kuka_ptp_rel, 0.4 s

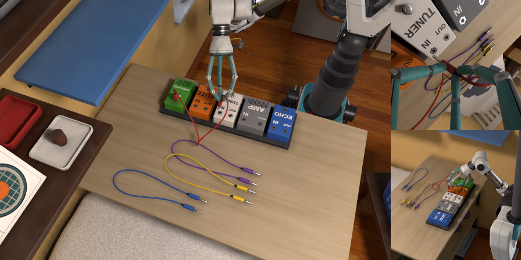R joints 7 43 26 134 64 -96 -1, 532 -403 929, 62 25 -74, 69 28 67, 15, tips 0 -24 200, 9 3 202, -7 4 201. Torso joints 280. Base. Camera 1217 -200 1842, -49 -22 -84, -37 93 -2

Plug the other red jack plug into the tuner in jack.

GRIP(0.6)
